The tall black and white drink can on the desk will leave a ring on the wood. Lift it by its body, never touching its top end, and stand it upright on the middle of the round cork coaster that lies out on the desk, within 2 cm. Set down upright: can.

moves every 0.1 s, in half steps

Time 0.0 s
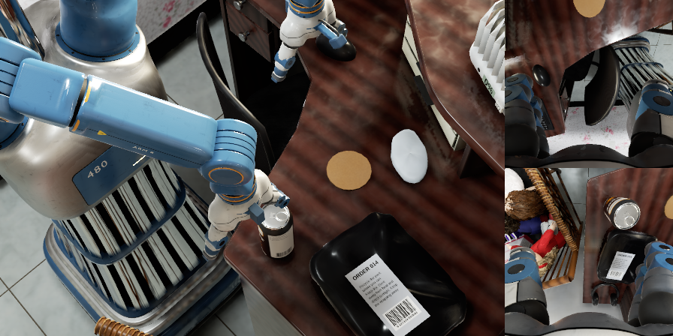C560 R477757372500600500574500567115t500428616i515570617m485570617e408670384 L507756455500600500426500433115t500572616i515429617m485429617e460647485

hold
L497506496496502498500
L493514492490506497500
L488524484482512495500
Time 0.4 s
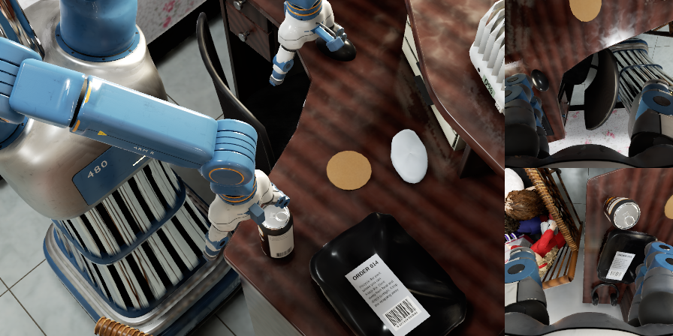C560 R477757372500600500574500567115t500428616i515570617m485570617e408670384 L506758454502600495424498435115t500572616i515429617m485429617e461647486

L483536477477516492500
L479542471473518490500
L479542471472518489500
L481542472472518489500
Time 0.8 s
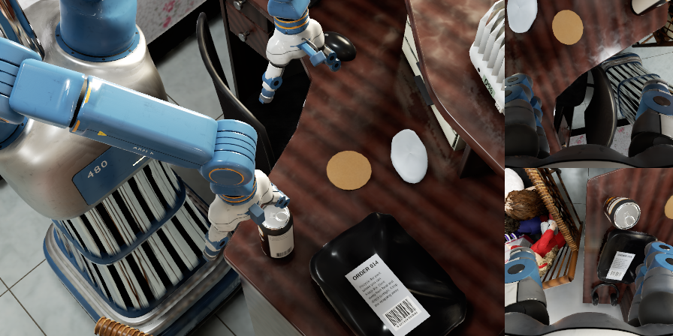C560 R477757372500600500574500567115t500428616i515570617m485570617e408670384 L502767447507597475415492447115t500572616i515429617m485429617e464650487

R499498502 L482538474473516490500
L483536477475516491500
L484536475477516492500
L485534474477516492500
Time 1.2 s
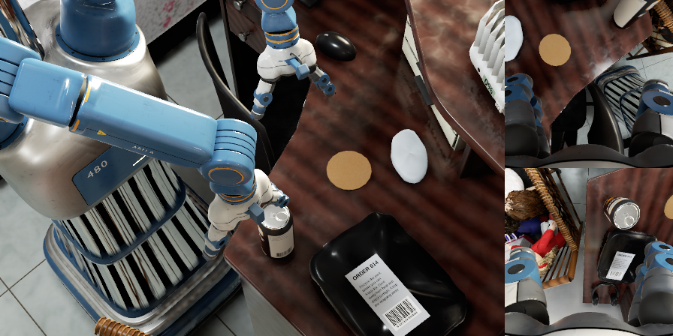C560 R477757372500600500574500567115t500428616i515570617m485570617e408670384 L498776442509590458409490460115t500572616i515429617m485429617e473658496

L484536471472516492500
L483540468471518491500i500501500m500501500
L484540466469518490500t500498501
L483540464467520489500t500495502i500504501m500504501
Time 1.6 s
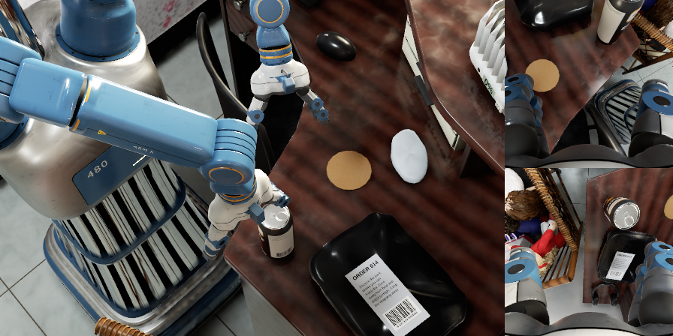C560 R477757372500600500574500567115t500428616i515570617m485570617e408670384 L495784435507578438404489475115t500571616i515431618m485431618e484678514

L484540462467520489500t500498500i500502500m500502500
L482540461469518490500t500496501i500502501m500502501
L483538459470518488500t500491503i500508502m500508502
L486538458472518489500t500500499i500502499m500502499
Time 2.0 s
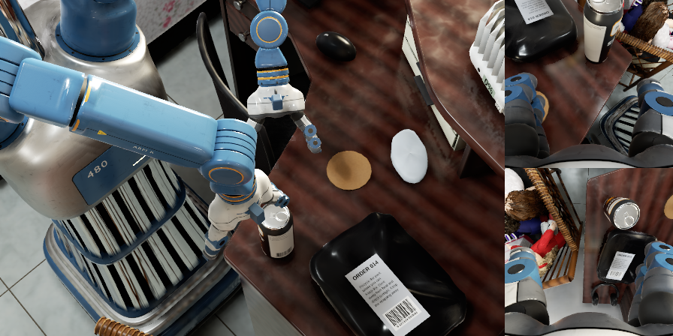C560 R477757372500600500574500567115t500428616i515570617m485570617e408670384 L491793426503562421401494491106t500565618i515436619m485436619e488706527

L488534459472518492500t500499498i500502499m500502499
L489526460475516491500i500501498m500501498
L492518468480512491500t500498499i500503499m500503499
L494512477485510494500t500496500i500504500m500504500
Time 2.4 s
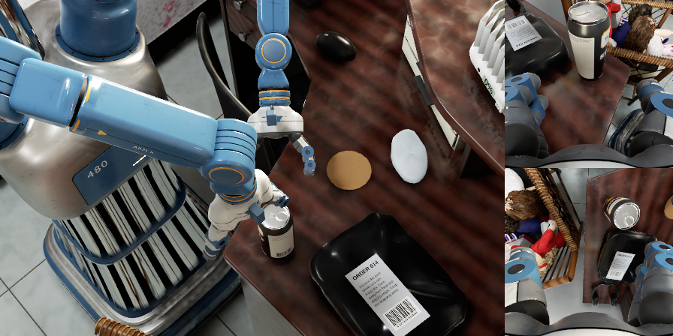C560 R477757372500600500574500567115t500428616i515570617m485570617e408670384 L490799418497548412400500503103t500564616i515439617m485439617e486730531

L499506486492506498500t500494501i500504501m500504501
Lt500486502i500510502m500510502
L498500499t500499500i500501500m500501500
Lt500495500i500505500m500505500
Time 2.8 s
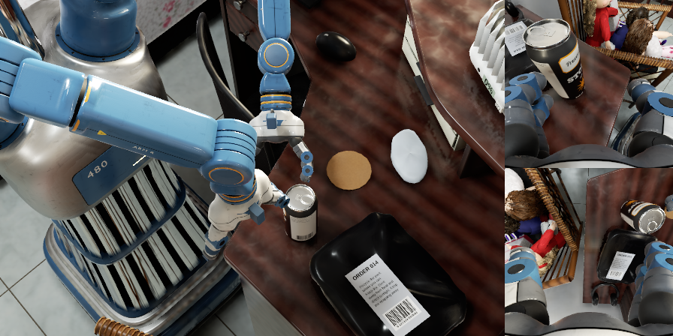C560 R477757372500600500574500567115t500428616i515570617m485570617e408670384 L490799417496546411400500505090t500557617i515444619m485444619e485735531

Lt500505499i500496499m500496499
Lt500504499
L503500499
L512506490500494500500
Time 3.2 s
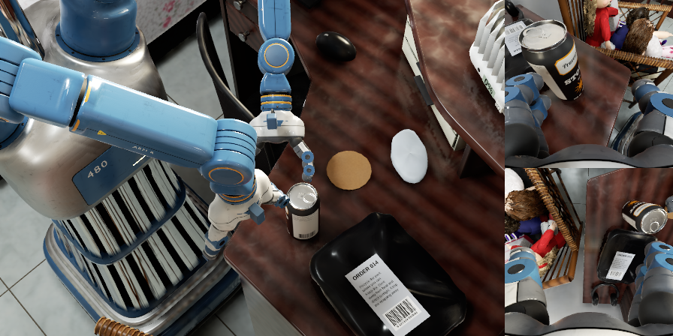C560 R477757372500600500574500567115t500428616i515570617m485570617e408670384 L490799416496546411400500504096t500560616i515441618m485441618e485735531

L523514478500488500500t500498499i500502499m500502499
L535522464500482500500t500496500i500504500m500504500
L541526456500476500500t500496500m500504500
L534524453500476500500t500495500i500505500m500505500
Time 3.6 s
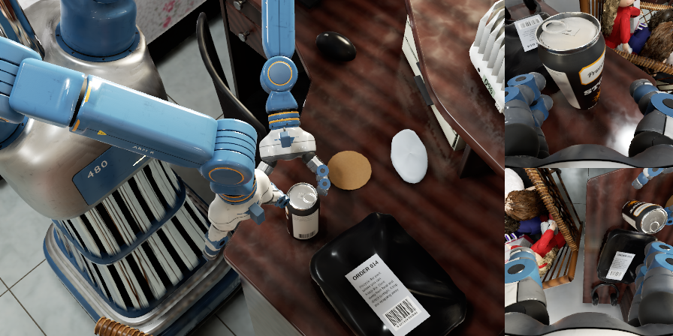C560 R477757372500600500574500567115t500428616i515570617m485570617e408670384 L498804408509546411401500490090t500557616i515444618m485444618e488741525

L523520453500480500500
L514514462500484500500t500496500i500504500m500504500
L507508474500488500500t500496500i500505500m500505500
Lt500496500i500505500m500505500
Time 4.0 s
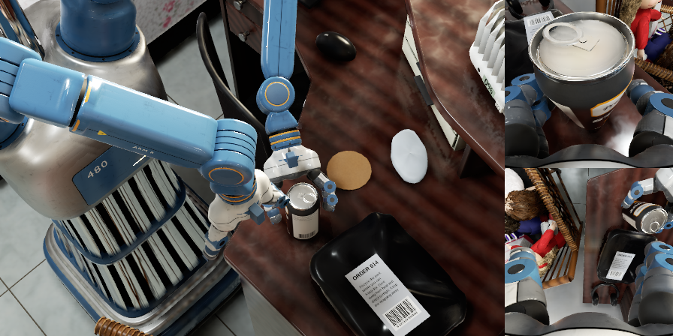C560 R477757372500600500574500567115t500428616i515570617m485570617e408670384 L501807401518546413402500479081t500552616i515449618m485449617e491746516

L499500497t500496500i500505500m500505500
Lt500496500i500505500m500505500
Lt500495500i500505500m500505500
Lt500495500i500505500m500505500
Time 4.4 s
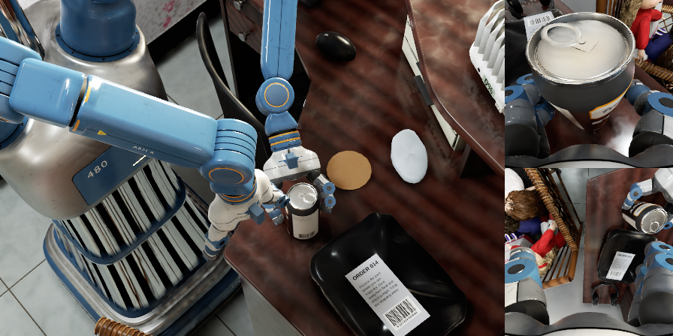C560 R477757372500600500574500567115t500428616i515570617m485570617e408670384 L501807400518546413402500479071t500547616i515454617m485454617e491746516

Lt500495500i500505500m500505500
Lt500495500i500505500m500505500
Lt500495500i500505500m500501500
Lt500495500i500500499m500499500
Lt500499500i500501500m500501500
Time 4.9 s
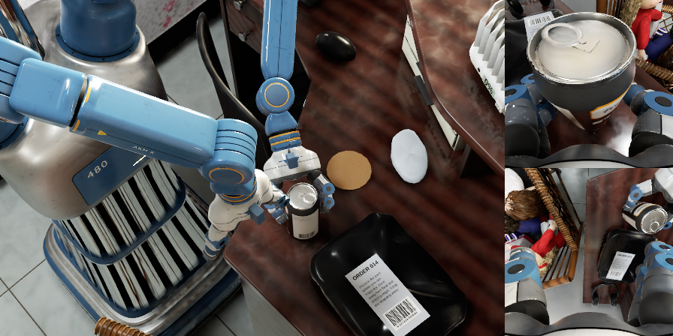C560 R477757372500600500574500567115t500428616i515570617m485570617e408670384 L501807400518546413402500479063t500542616i515457617m485456618e491746516

Lt500490497i500509498m500510498
Lt500480494i500518496m500519496
Lt500475491i500523494m500523494
Li500521494
Lt500475491i500522494m500523494
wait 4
L499498502
hold
hold
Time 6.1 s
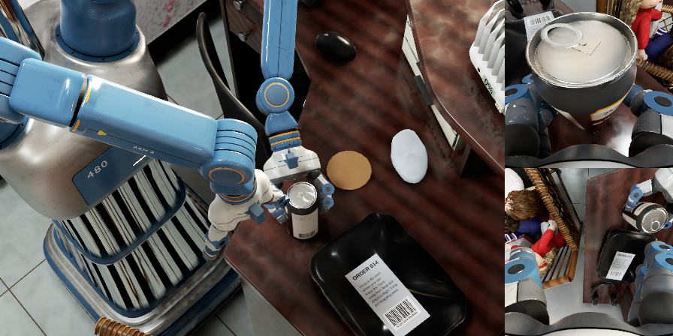C560 R477757372500600500574500567115t500428616i515570617m485570617e408670384 L501807401518546413402500479058t500540616i515460617m485459617e491746516

L503480504
L510462512
L524450531
L540450553
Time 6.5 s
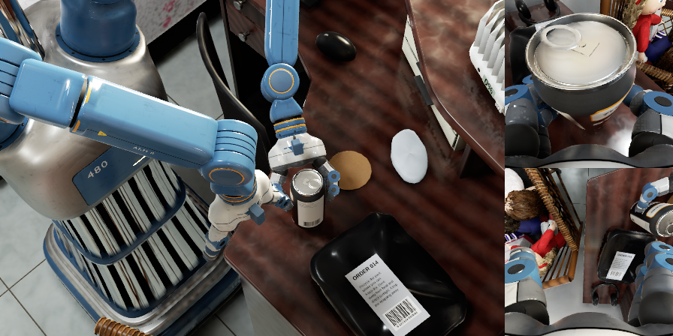C560 R477757372500600500574500567115t500428616i515570617m485570617e408670384 L505800405519546413402500479058t500540616i515460617m484459617e492739519

L551460570
L560472578
L564486580
L560498578
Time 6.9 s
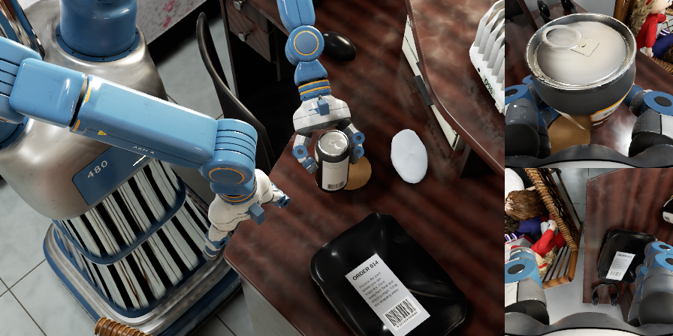C560 R477757372500600500574500567115t500428616i515570617m485570617e408670384 L518795422518546413402500479058t500540616i515460617m484459617e485732532

L553510567
L543518555
L529522538
L515522522
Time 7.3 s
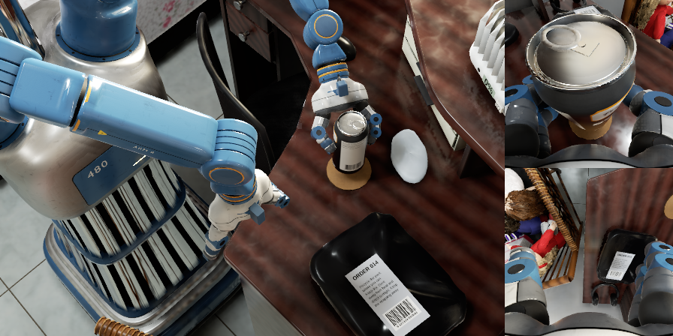C560 R477757372500600500574500567115t500428616i515570617m485570617e408670384 L526800433518546413402500479058t500540616i515460617m484459617e480736537

L507512508
L501502503
hold
Lm502522494
L498500499
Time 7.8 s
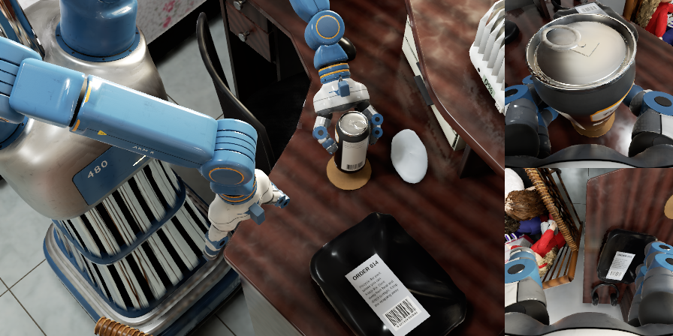C560 R477757372500600500574500567115t500428616i515570617m485570617e408670384 L526801434518546413402500479058t500540616i515460617m484459617e479738537

L496508495
L496514491
L497516494
L498514499
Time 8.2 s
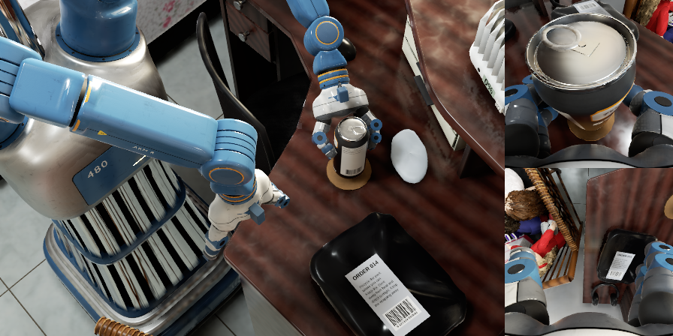C560 R477757372500600500574500567115t500428616i515570617m485570617e408670384 L526804432518546413402500479058t500540616i515460617m484459617e479741536

L499510502
L497506501
L498502499
L500500500
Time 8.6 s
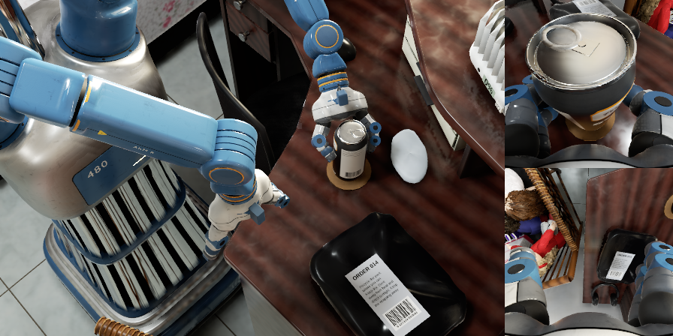C560 R477757372500600500574500567115t500428616i515570617m485570617e408670384 L526806432518546413402500479058t500540616i515460617m484459617e479743536

hold
hold
L499500502t500487497i500512498m501512498
Lt500499500i500501500m500501500
Lt500501500i500499500m500499500
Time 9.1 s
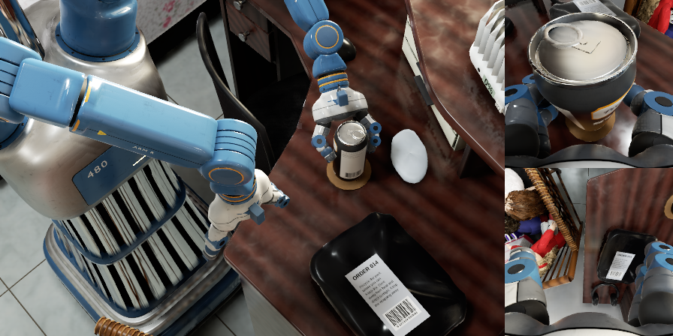C560 R477757372500600500574500567115t500428616i515570617m485570617e408670384 L526806432518546413402500479061t500542616i515459617m485458617e479743536

Lt500501500i500499500m500499500
Lt500501500i500498500m500498500
Lt500502500i500498500m500497500
Lt500506500i500494500m500494500
Lt500507500m500496500
Lt500505500i500496500
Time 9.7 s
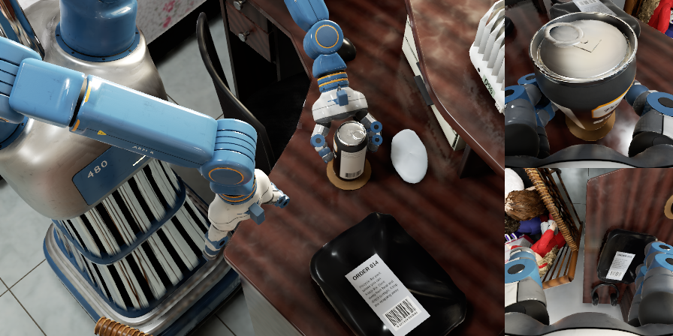C560 R477757372500600500574500567115t500428616i515570617m485570617e408670384 L526806432518546413402500479071t500547616i515454617m485453618e479743536

Lt500502500
L498494508t500504500i500495500m500495500
L496488520t500510500i500490500m500490500
L491478538t500515500i500485500m500485500
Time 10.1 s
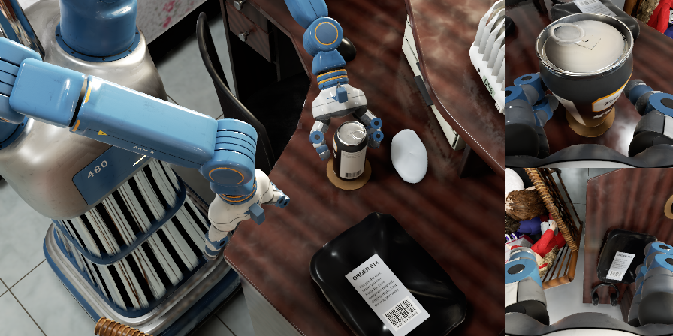C560 R477757372500600500574500567115t500428616i515570617m485570617e408670384 L525805434519546413402500479081t500553616i515449618m485449618e478742537

L487466554t500512500
L487458566
L486454568
L487452563
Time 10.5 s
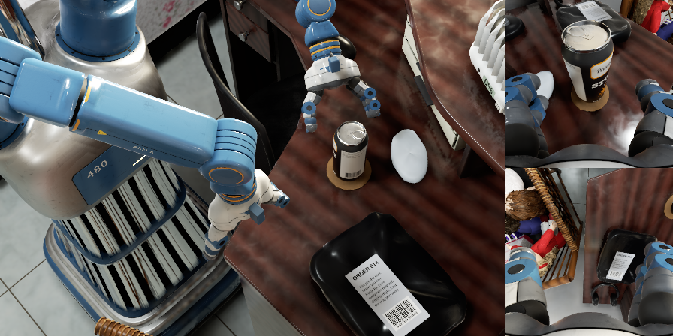C560 R477757372500600500574500567115t500428616i515570617m485570617e408670384 L522796448519546413402500479104t500564616i515438618m485438618e470733547

L489456555
L492464541
L494472528
L495482518
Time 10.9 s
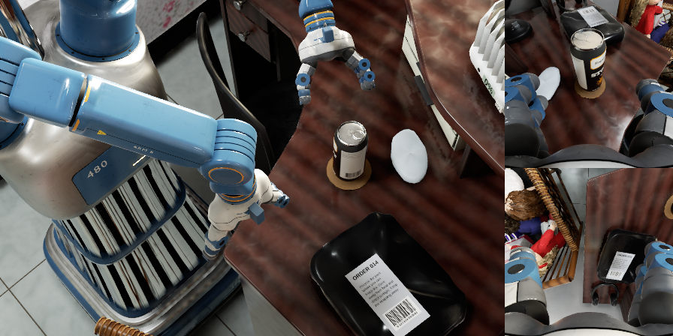C560 R477757372500600500574500567115t500428616i515570617m485570617e408670384 L520788457519546413402500479105t500564616i515437618m485437618e463726553

L498492508
hold
hold
hold
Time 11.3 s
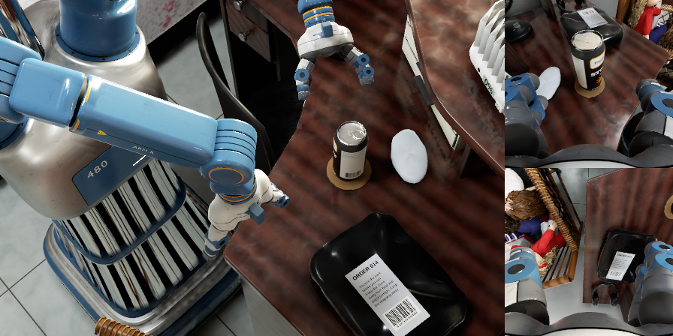C560 R477757372500600500574500567115t500428616i515570617m485570617e408670384 L520787458518546413402500479105t500564616i515437618m485437618e462725554

hold
hold
hold
hold
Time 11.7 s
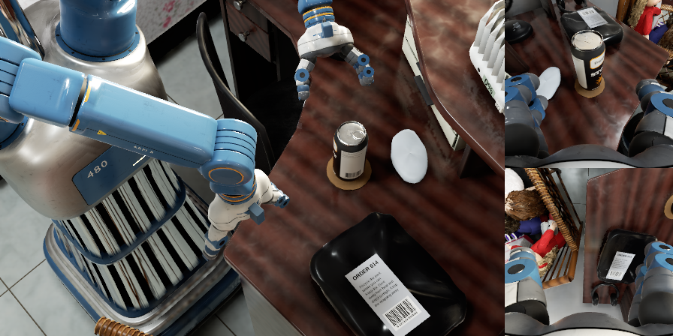C560 R477757372500600500574500567115t500428616i515570617m485570617e408670384 L520787458518546413402500479105t500564616i515437618m485437618e462725554

hold
hold
hold
hold
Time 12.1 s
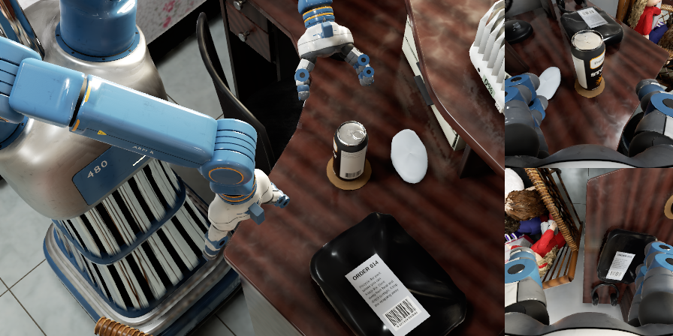C560 R477757372500600500574500567115t500428616i515570617m485570617e408670384 L520787458518546413402500479105t500564616i515437618m485437618e462725554

done
